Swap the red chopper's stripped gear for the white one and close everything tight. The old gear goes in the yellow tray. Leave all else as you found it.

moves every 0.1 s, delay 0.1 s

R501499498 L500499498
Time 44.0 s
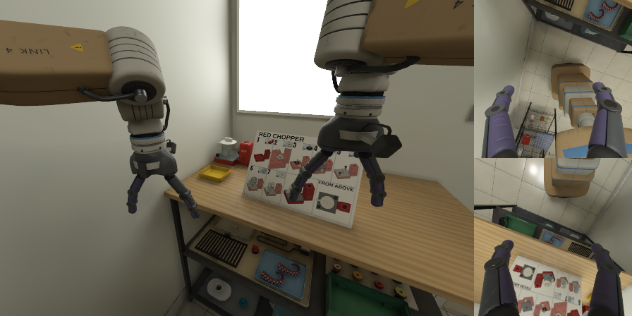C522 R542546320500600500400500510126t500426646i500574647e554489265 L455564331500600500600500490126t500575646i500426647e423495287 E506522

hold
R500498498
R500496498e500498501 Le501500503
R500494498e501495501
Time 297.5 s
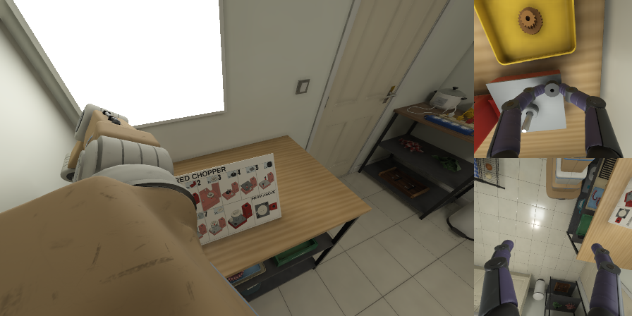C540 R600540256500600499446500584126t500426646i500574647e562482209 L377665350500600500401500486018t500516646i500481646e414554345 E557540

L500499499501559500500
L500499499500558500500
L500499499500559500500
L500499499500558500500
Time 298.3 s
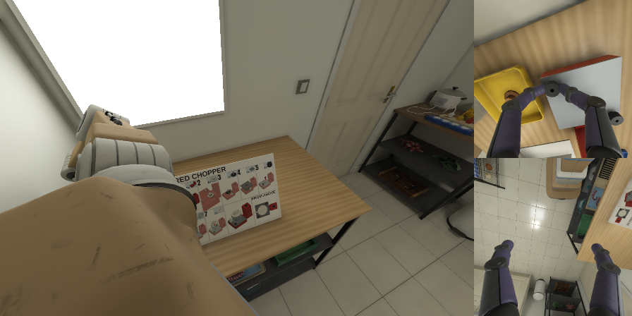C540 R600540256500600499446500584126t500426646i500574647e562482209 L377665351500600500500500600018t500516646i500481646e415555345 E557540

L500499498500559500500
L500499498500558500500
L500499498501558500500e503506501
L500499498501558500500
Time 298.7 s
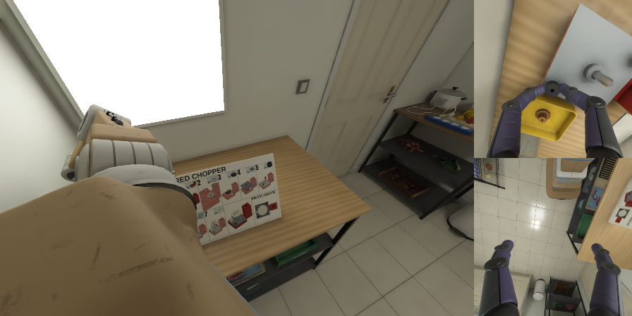C540 R600540256500600500446500584126t500426646i500574647e562482209 L377665351500600500575500566018t500517646i500481646e415555345 E557540

L500499498500559500500
L500499498500558500500
L500499498500557500500
L500499498500558500500
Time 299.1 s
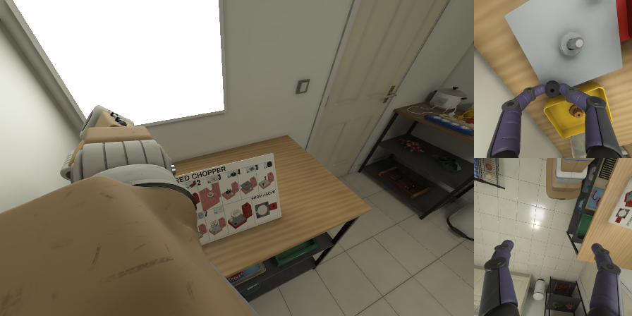C540 R600540256500600500446500584126t500426646i500574647e562482209 L377665351500600500599500487018t500517646i500482646e416556346 E557540

L500499498500554500500
L500499498500535500500
hold
L500499499500502500500
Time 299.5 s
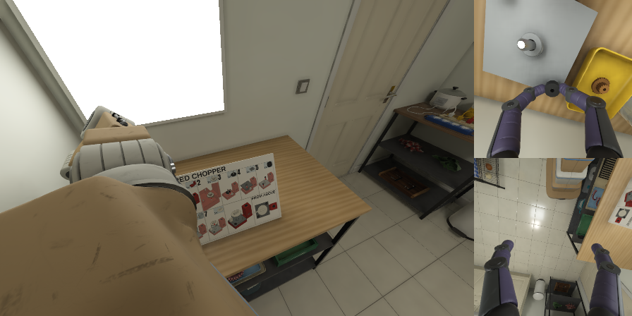C540 R600540256500600500446500584126t500426646i500574647e562482209 L377665350500600500567500425018t500517646i500481646e417556346 E557540

hold
Lt500491497i500514495
Lt500497499i500505499
L500499498500497499500t500501500i500499500
L500499498500481499500t500503500i500497500
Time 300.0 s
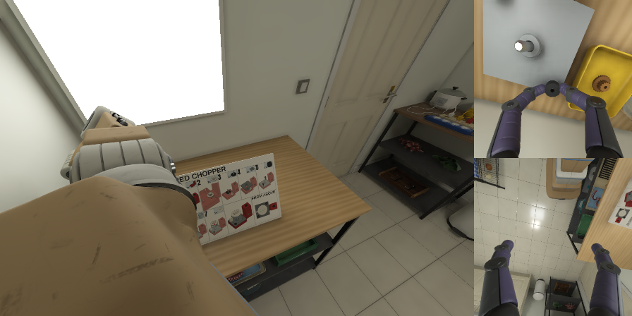C540 R600540256500600500446500584126t500426646i500574647e562482209 L377665350500600500566500425020t500518646i500481646e417556346 E557540

L500499498500464500500t500505500i500495500
L500499499500451500500t500508500i500494500
L500498499500444500500t500505500i500496500
L500498499500440500500i500499500
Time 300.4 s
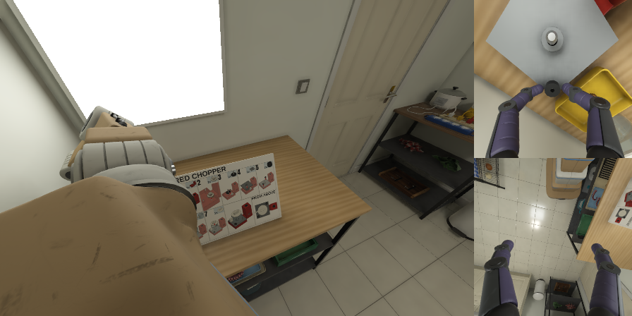C540 R600540256500600499446500584126t500426646i500574647e562482209 L377665350501600500596499471032t500524646i500475646e416556346 E557540

L500498499500439500500
L500499499500440500500
L500499499500438500500
L499498498500439501500
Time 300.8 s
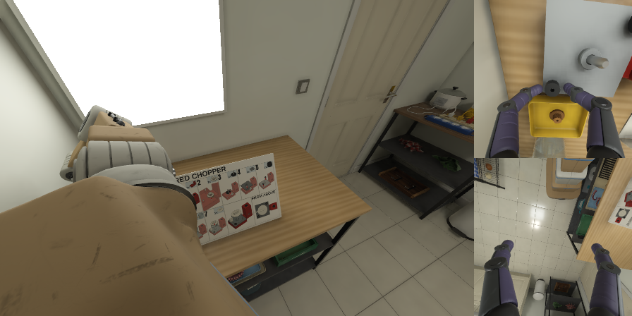C540 R600540256500600500446500584126t500426646i500574647e562482209 L377665350501600500583499556034t500525646i500475646e416555345 E557540

L499498498500440501500
L500498499500439500500
L500499499500439500500
L500499498500439500500
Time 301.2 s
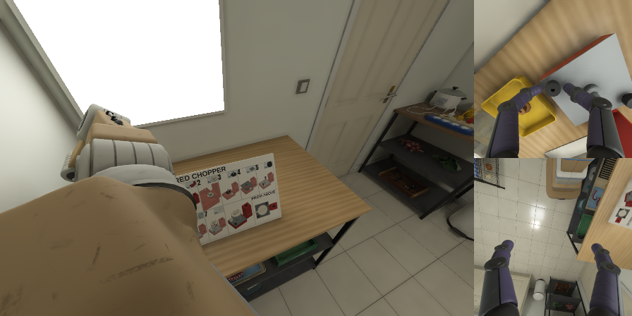C540 R600540256500600499446500584126t500426646i500574647e562482209 L377665350500600500509500600033t500525646i500475646e415554345 E557540

L500498498500441500500
L500498499500439499500
L500499499500439500500
L500499499500439500500
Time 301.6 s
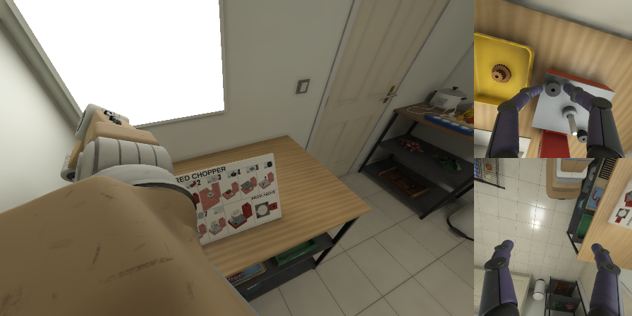C540 R600540256500600499446500584126t500426646i500574647e562482209 L377665350500600500429500570033t500525646i500475646e415554345 E557540

L500498499500440500500
L500498498500439500500
L500498498500438500500
L500499499500439500500
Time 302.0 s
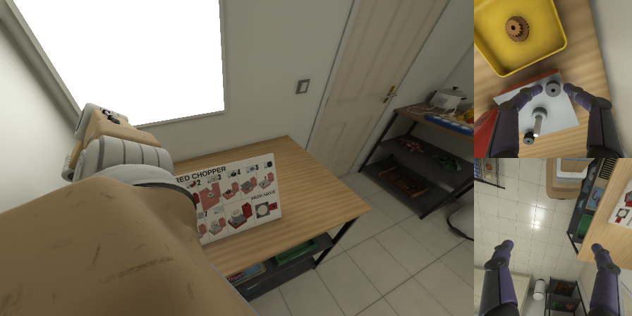C540 R600540256500600499446500584126t500426646i500574647e562482209 L377665350500600500401500488033t500525646i500475646e415553345 E557540

L499499499500441499500
L499498498500439500500
L500498498500439500500
L500498499500440500500
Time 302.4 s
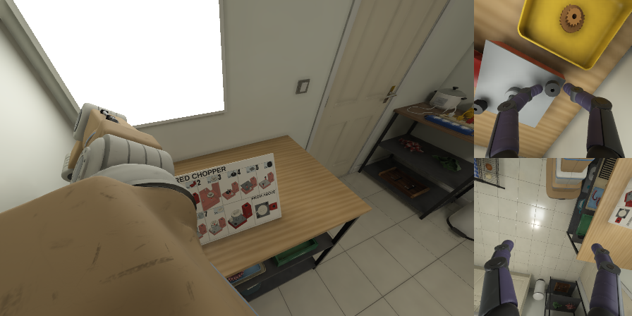C540 R600540256500600499446500584126t500426646i500574647e562482209 L377665350500600500446500416033t500525646i500475646e414553345 E557540

L500499498500443500500
L500499498500463500500
hold
L500498499500498500500
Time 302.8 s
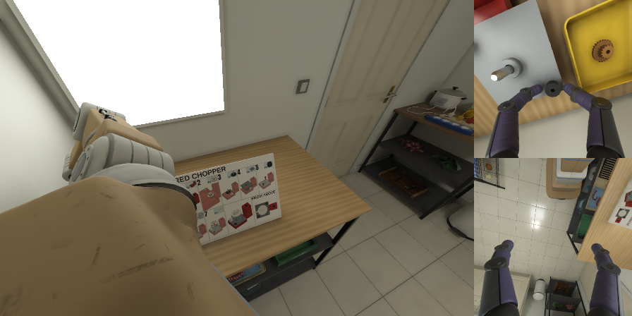C540 R600540256500600499446500584126t500426646i500574647e562482209 L377665350500600500508500400033t500525646i500475646e414553344 E557540

hold
hold
Lt500495500i500504500
hold
Lt500495500i500504500
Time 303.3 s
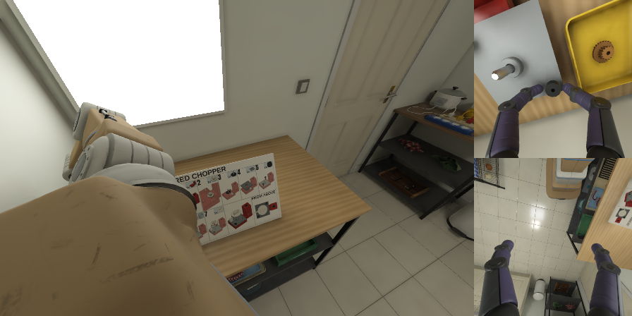C540 R600540256500600499446500584126t500426646i500574647e562482209 L377665350500600499508499400029t500523646i500477646e414552344 E557540

Lt500495500i500504500
Lt500495500i500504500
Lt500500499i500504500
Lt500497499i500503499
Lt500492497i500510497
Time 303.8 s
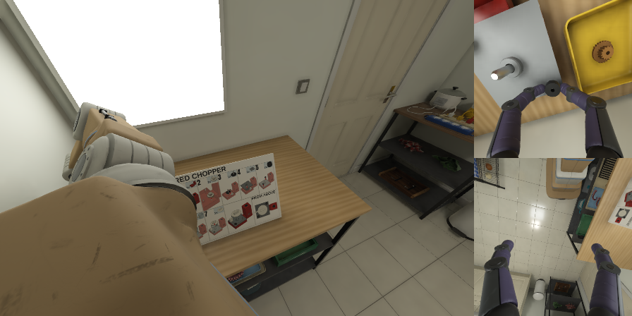C540 R600540256500600500446500584126t500426646i500574647e562482209 L377665350500600500508500400022t500519646i500481647e414552345 E557540

Lt500486495i500516494
Lt500485495i500518493
L500498499501504500500i500518493
L500498499501524500500
L500499499500546500500
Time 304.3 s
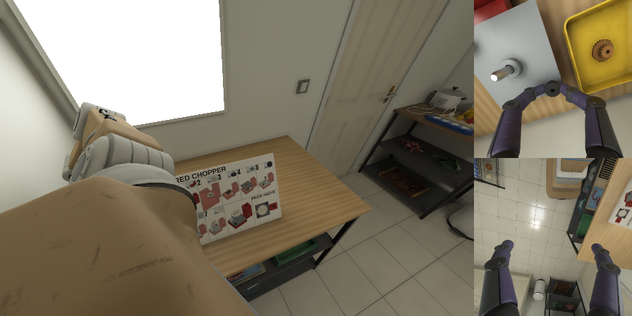C540 R600540256500600500446500584126t500426646i500574647e562482209 L377665350500600500502500400018t500517646i500482646e414553345 E557540

L500499499500557500500
L500498499500558499500
L500499499500559499500
L500499499500561500500
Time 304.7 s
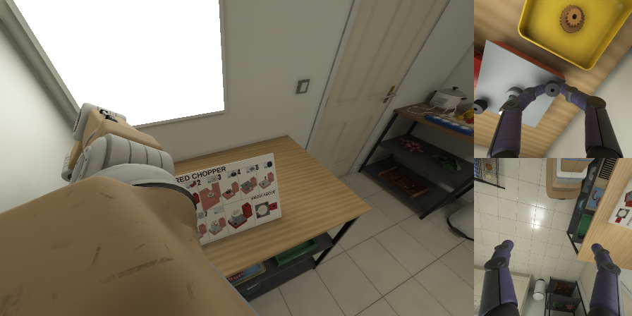C540 R600540256500600499446500584126t500426646i500574647e562482209 L377665350501600500429500430018t500517646i500482646e414553344 E557540

L500498499501561500500
L500499499501559500500
L500499499500559500500
L501498499500560500500
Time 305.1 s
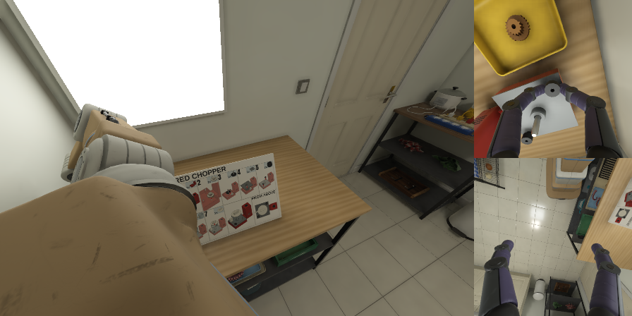C540 R600540256500600499446500584126t500426646i500574647e562482209 L377665350500600500400500509018t500517646i500482646e414553344 E557540

L500499498500561500500
L500499498501559500500
L500498498501558500500
L500499498500559500500
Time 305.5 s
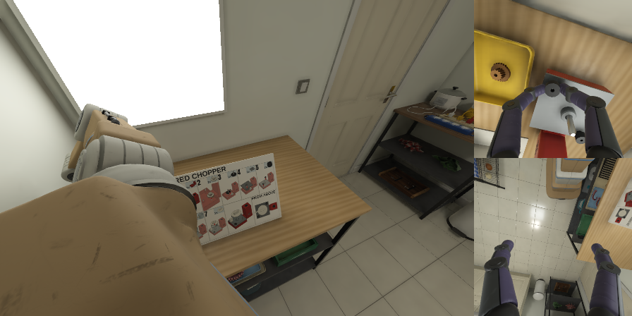C540 R600540256500600499446500584126t500426646i500574647e562482209 L377665350500600500443500582018t500517646i500482646e414554345 E557540

L500499498500560500500e504506501
L500499498500560500500
L500499498500560500500
L500499498500559500500
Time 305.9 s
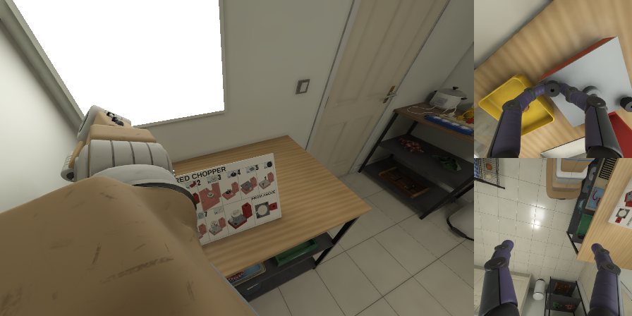C540 R600540256500600499446500584126t500426646i500574647e562482209 L377665350500600500527500596018t500517646i500482646e415555345 E557540

L500499498501559500500
L499499498501560500500
L499499498500560500500
L499499498500559500500
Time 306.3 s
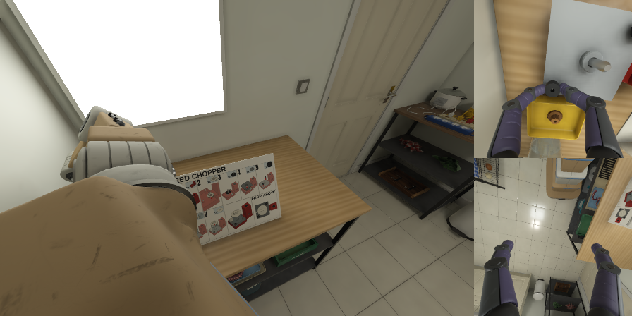C540 R600540256500600499446500584126t500426646i500574647e562482209 L377665350500600500591500542018t500517646i500482646e416556345 E557540

L499499499500560500500
L499499499500559500500
L499499499500560500500
L499499499501555500500
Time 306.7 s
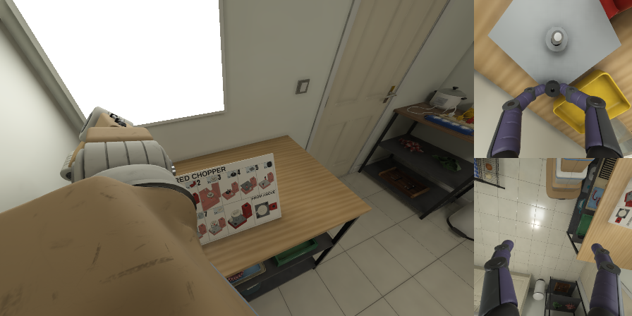C540 R600540256500600500446500584126t500426646i500574647e562482209 L377665350500600499591500458018t500517646i500482646e416556345 E557540

L499499499501536500500
hold
L500499499500502500500
hold
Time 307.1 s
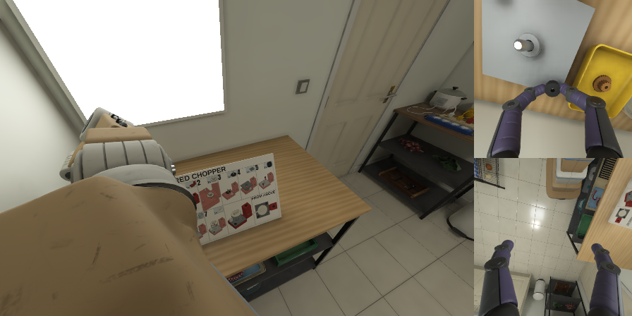C540 R600540256500600500446500584126t500426646i500574647e562482209 L377665350500600500565500424018t500517646i500482646e416557346 E557540

hold
Lt500490496i500514495
L499499499500496500500t500497499i500505499
L499499499500481500500t500501500i500499500
L500499499500464500500t500503500i500497500
L500499499500450500500t500504500i500495500
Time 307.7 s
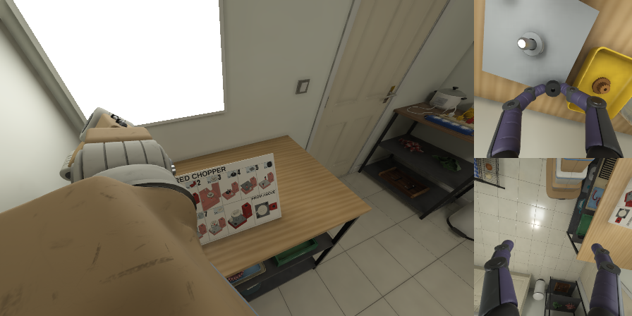C540 R600540256500600499446500584126t500426646i500574647e562482209 L377665350500600500573500432020t500519646i500482646e416557345 E557540

L500499499500442500500t500507500i500493500
L500498499500439500500t500507499
L500498498500439500500t500503499i500498500
L500498498500439500500
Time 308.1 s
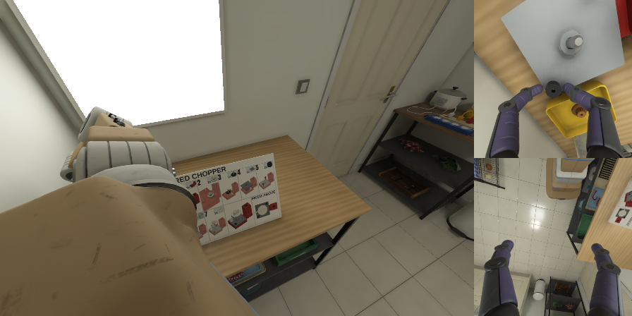C540 R600540256500600499446500584126t500426646i500574647e562482209 L377665350501600500600499503034t500526646i500475647e416556345 E557540

L500498498500440500500t500499500
L500498499500438500500
L500498499500439500500
L500498499500440500500
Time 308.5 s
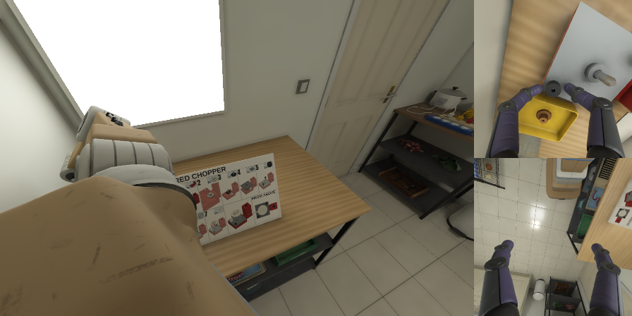C540 R600540256500600499446500584126t500426646i500574647e562482209 L377665350501600500560500580035t500526646i500475647e415555345 E557540

L500498498499440500500
L500498498499440500500
L500498499500439500500
L500499499500439500500
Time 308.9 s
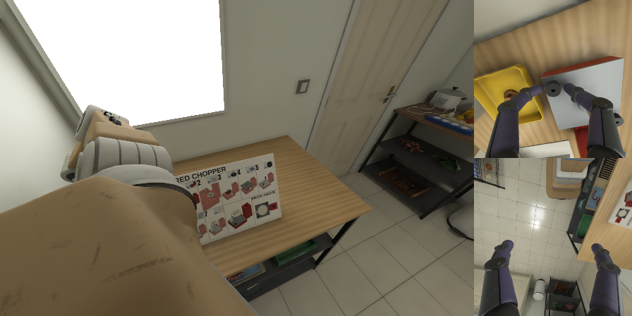C540 R600540256500600499446500584126t500426646i500574647e562482209 L377665350501600500476500597035t500526646i500475647e415554345 E557540

L500499499500439500500
L500498498499440500500
L500498498500439500500
L500498499500439500500
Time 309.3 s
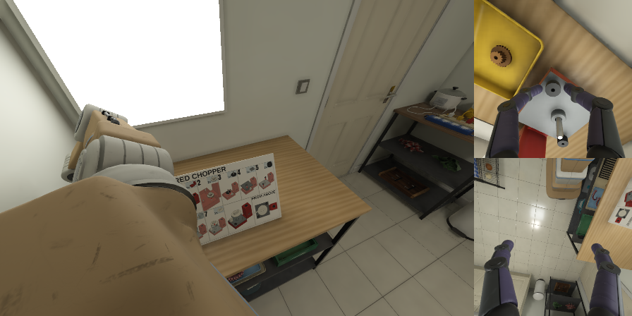C540 R600540256500600499446500584126t500426646i500574647e562482209 L377665350501600500410501543035t500526646i500475647e414554344 E557540

L500498499500440500500
L500498499500440500500
L500499498500440500500
L499499498500439500500
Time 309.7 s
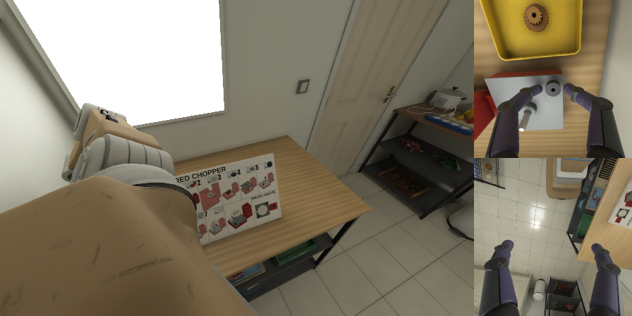C540 R600540256500600499446500584126t500426646i500574647e562482209 L377665351500600500410500457035t500526646i500475647e414553344 E557540

L500498498500439500500
L500498499500439499500
L500498499500443499500
L500499498500465500500
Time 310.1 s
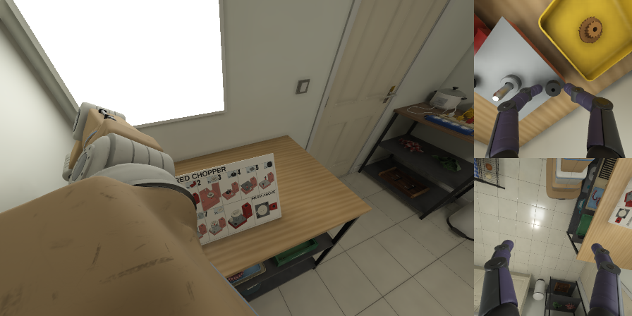C540 R600540256500600499446500584126t500426646i500574647e562482209 L377665351500600500477500403035t500526646i500475647e414553344 E557540

L500499499500487500500
hold
L500498498500500500500
hold
